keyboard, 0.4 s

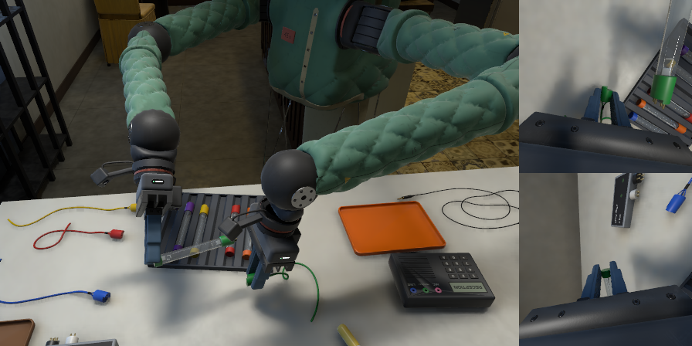R -166 476 399, 7 57 -82, -36 78 52, 17. L -2 547 416, -24 97 -8, -30 0 95, 18. Camera 1457, 0 61 79, 100 -1 0

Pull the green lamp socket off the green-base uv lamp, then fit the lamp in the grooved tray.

R> a5 f8 w25 i7 q11 j9 x17 L> a4 f34 s1 x18
